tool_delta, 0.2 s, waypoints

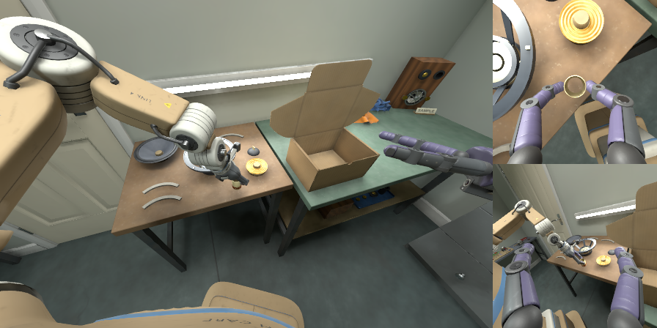R 240 170 216, -80 7 59, 57 36 74, 126, tips 0 -74 146, 0 74 147. L -38 459 373, 21 90 38, 87 0 -49, 30, tips 0 24 146, 0 -23 147. Base. Head 12 45. Camera 524, 0 71 70, 100 0 0

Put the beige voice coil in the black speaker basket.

R500500500500500500500 L547457435504500492486t500495499i500507498 B500500500
